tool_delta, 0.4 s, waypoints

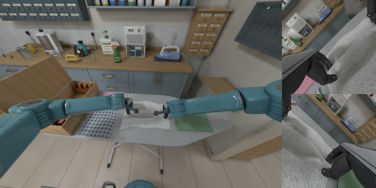R 153 504 350, 0 100 0, 14 0 99, 26, tips 15 27 124, 21 67 125, 4 69 125. L -76 504 381, 0 100 0, -13 0 -99, 28, tips 15 -26 124, 21 -69 125, 4 -68 125. Base. Head 6 43. Camera 1398, 0 68 73, 100 0 0

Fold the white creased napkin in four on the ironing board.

R500500501500500500474t501516496i500488497m500493498 L500500502500500500478t500490498i500507499m500505498 B500500500
